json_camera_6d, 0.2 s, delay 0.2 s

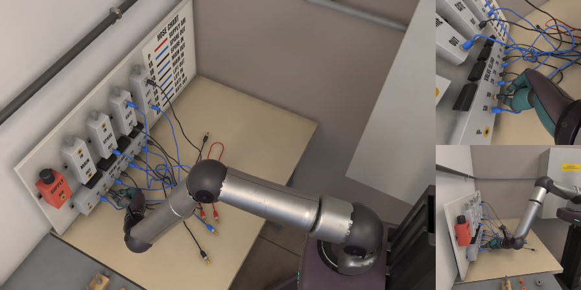R -320 158 1402, -79 -14 59, 57 -52 64, 0, tips 15 37 125, 16 55 126, 6 44 74, -10 40 66, -21 39 59. Base. Camera 1280, 0 -59 -80
{"arm": {"position": [-0.320, 0.158, 1.402], "rotation": [-0.213, -0.844, -0.493, 0.569, -0.517, 0.640], "gripper": 0.000, "thumb": [0.015, 0.037, 0.125], "index": [0.016, 0.055, 0.126], "middle": [0.006, 0.044, 0.074], "ring": [-0.010, 0.040, 0.066], "little": [-0.021, 0.039, 0.059]}, "base": [0.000, 0.000, 0.000]}

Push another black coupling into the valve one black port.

{"arm": {"position": [-0.323, 0.156, 1.401], "rotation": [-0.213, -0.843, -0.493, 0.569, -0.517, 0.640], "gripper": 0.000, "thumb": [0.017, 0.057, 0.117], "index": [0.020, 0.035, 0.118], "middle": [0.006, 0.044, 0.068], "ring": [-0.010, 0.040, 0.061], "little": [-0.020, 0.039, 0.055]}, "base": [0.000, 0.000, 0.000]}
